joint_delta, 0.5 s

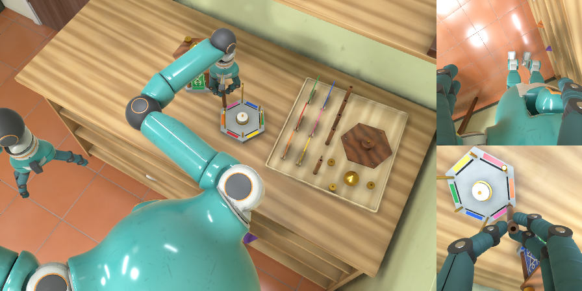R joints 117 -3 103 105 87 95 43, 453 -395 149, -1 1 -100, 51 86 0, 2, tips 0 -10 145, 12 12 147, -12 6 147. L joints 131 72 -58 121 -47 106 -1, 300 146 377, 0 0 -100, 0 -100 0, 126, tips 0 75 145, 12 -74 147, -12 -74 147. Torso joints 436. Base. Camera -225 -51 1257, 41 -19 -89, -47 -88 -3

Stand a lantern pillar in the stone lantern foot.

R495504506500508500495498t500503499i500494498m500501500 B500500500
